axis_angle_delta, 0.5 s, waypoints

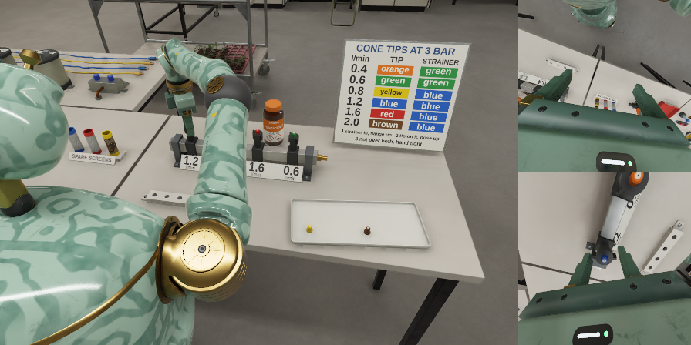R 618 -73 127, 0 1 -100, -92 -40 0, 47. L 292 166 372, 1 0 -100, 0 100 0, 110. Base. Camera -195 -344 674, 75 6 -66, 5 -100 -4

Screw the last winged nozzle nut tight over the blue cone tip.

right position: 0.0 0.0 0.0; rotation: 0.00 -0.01 1.00 68.9
left position: 0.0 0.0 0.0
base: 0.0 0.0 0.0
